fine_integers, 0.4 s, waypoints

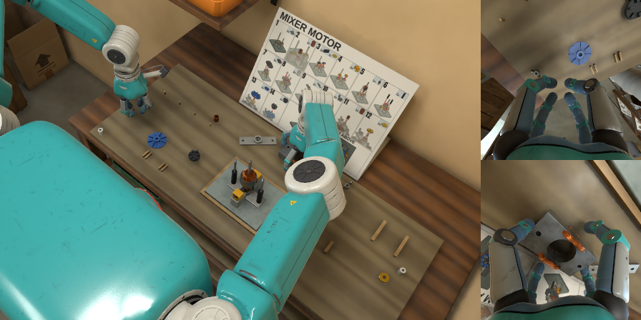R 591 -97 45, 0 0 -100, 9 100 0, 100, tips 0 -57 123, 52 0 123, 0 56 123, -50 0 123. L 377 298 120, 0 0 -100, 26 -97 0, 21, tips 0 17 123, 17 0 123, 0 -17 123, -17 0 123. Base. Camera -55 -352 1034, 45 31 -84, 64 -77 6
59113,-9684,4498,1358,31355,-27,9974,0,-5702,12300,5184,0,12298,0,5613,12327,-5019,0,12288,37655,29805,11972,31111,4115,50,2073,0,1695,12334,1716,0,12324,0,-1718,12287,-1682,0,12287,0,0,0

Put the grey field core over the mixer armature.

59110,-9667,4494,1356,31357,-23,10252,0,-5921,12303,4412,0,12297,0,5729,12330,-4225,0,12287,37656,29807,11974,31111,4114,51,2095,0,1671,12291,1785,0,12369,0,-1717,12263,-1672,0,12290,-3,-1,0
